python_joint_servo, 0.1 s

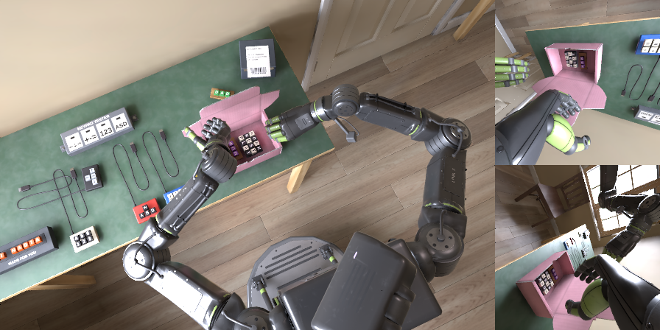R joints 67 44 -62 103 95 -56 -65, 503 -70 199, 47 22 -86, -27 96 10, 48, tips 15 16 124, 21 78 125, 4 79 125, -12 80 122, -27 82 109. L joints 72 37 -60 112 46 -88 -71, 568 159 266, 86 36 -35, 3 66 75, 50, tips 15 -14 125, 21 -79 126, 4 -79 125, -12 -80 122, -28 -82 109. Torso joints 446. Base. Camera 146 178 1349, 25 -9 -96, -40 -91 -2
right.servo_j([1.162, 0.767, -1.084, 1.804, 1.663, -0.984, -1.136])
right.gripper.move(0.048)
right.move_thumb(0.015, 0.016, 0.124)
right.move_index(0.021, 0.078, 0.125)
right.move_middle(0.004, 0.079, 0.125)
right.move_ring(-0.012, 0.080, 0.122)
right.move_little(-0.027, 0.082, 0.109)
left.servo_j([1.252, 0.642, -1.041, 1.951, 0.807, -1.544, -1.247])
left.gripper.move(0.050)
left.move_thumb(0.015, -0.014, 0.125)
left.move_index(0.021, -0.079, 0.126)
left.move_middle(0.004, -0.079, 0.125)
left.move_ring(-0.012, -0.080, 0.122)
left.move_little(-0.028, -0.082, 0.109)
torso.move(0.446)
base.move(0.000, 0.000, 0.000)

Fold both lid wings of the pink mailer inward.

right.servo_j([1.179, 0.734, -1.061, 1.697, 1.761, -1.066, -1.305])
right.gripper.move(0.050)
right.move_thumb(0.015, 0.014, 0.124)
right.move_index(0.021, 0.079, 0.125)
left.servo_j([1.213, 0.728, -1.047, 1.953, 0.880, -1.397, -1.470])
left.move_index(0.021, -0.080, 0.126)
